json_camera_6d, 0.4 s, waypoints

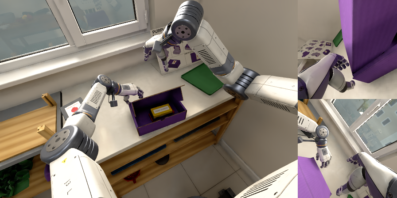R 28 -151 560, 7 52 85, -74 -54 39, 95, tips 15 -9 124, 21 99 126, 4 103 126, -13 104 122, -27 99 105. L -77 9 761, 16 52 84, -90 42 -9, 50, tips 16 -14 124, 21 -80 125, 4 -79 125, -12 -80 122, -28 -82 109. Base. Camera 1440, -9 -69 -72
{"right": {"position": [0.028, -0.151, 0.560], "rotation": [-0.666, 0.662, -0.344, -0.743, -0.543, 0.391], "gripper": 0.095, "thumb": [0.015, -0.009, 0.124], "index": [0.021, 0.099, 0.126], "middle": [0.004, 0.103, 0.126], "ring": [-0.013, 0.104, 0.122], "little": [-0.027, 0.099, 0.105]}, "left": {"position": [-0.077, 0.009, 0.761], "rotation": [0.400, 0.741, -0.539, -0.903, 0.419, -0.094], "gripper": 0.050, "thumb": [0.016, -0.014, 0.124], "index": [0.021, -0.080, 0.125], "middle": [0.004, -0.079, 0.125], "ring": [-0.012, -0.080, 0.122], "little": [-0.028, -0.082, 0.109]}, "base": [0.000, 0.000, 0.000]}

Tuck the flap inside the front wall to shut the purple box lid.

{"right": {"position": [-0.039, -0.122, 0.567], "rotation": [-0.858, 0.421, -0.294, -0.505, -0.589, 0.631], "gripper": 0.095, "thumb": [0.015, -0.009, 0.124], "index": [0.021, 0.103, 0.125], "middle": [0.004, 0.103, 0.126], "ring": [-0.013, 0.103, 0.121], "little": [-0.028, 0.102, 0.104]}, "left": {"position": [-0.077, 0.009, 0.761], "rotation": [0.400, 0.741, -0.539, -0.903, 0.419, -0.094], "gripper": 0.051, "thumb": [0.016, -0.014, 0.124], "index": [0.021, -0.080, 0.125], "middle": [0.004, -0.079, 0.125], "ring": [-0.013, -0.080, 0.122], "little": [-0.027, -0.082, 0.109]}, "base": [0.000, 0.000, 0.000]}
